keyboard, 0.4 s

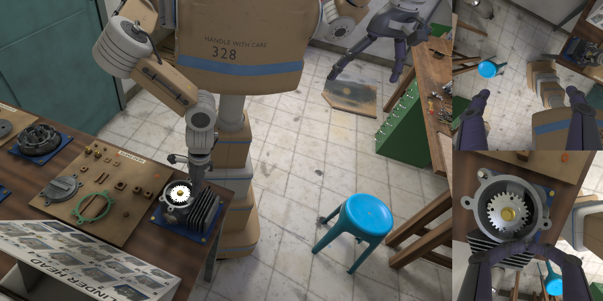R -13 708 474, 1 100 1, 14 -1 99, 2, tips 0 -11 130, 0 8 131. L 342 305 527, 0 100 0, -100 0 -9, 126, tips 0 75 146, 0 -74 147. Base. Camera 790, 8 74 67, 99 -10 0

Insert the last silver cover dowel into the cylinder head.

R> r11 z14 thumb 0 -4 0 index 0 8 0
